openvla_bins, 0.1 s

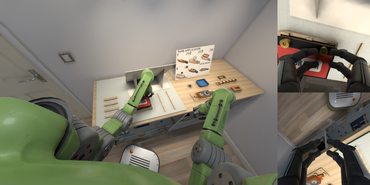R 436 169 680, 0 58 81, -94 -28 20, 15, tips 19 -15 146, 18 16 147, -18 15 147, -18 -16 146. L 55 42 793, 0 58 82, 90 -35 25, 28, tips 18 22 131, 18 -22 130, -18 -21 131, -18 21 130. Base. Head 16 54. Camera 745, 0 -58 -81

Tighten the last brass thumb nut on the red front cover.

128 128 128 128 128 128 29 128 128 128 128 128 128 128 128 128 128 128 128 128 128 128 128 128 128 57 128 128 128 128 128 128 128 128 128 128 128 128 128 128 128 128 128
